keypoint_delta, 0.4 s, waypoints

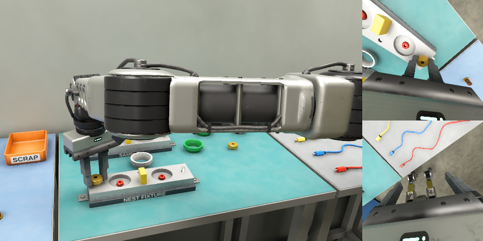R 597 212 774, 0 100 0, 100 0 -6, 110. L -175 438 636, 0 100 1, -73 1 -68, 29. Base. Camera 491, 2 41 91, 100 -4 0

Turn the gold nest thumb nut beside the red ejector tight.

R500500500 L500500501501500537503500460 B500500500
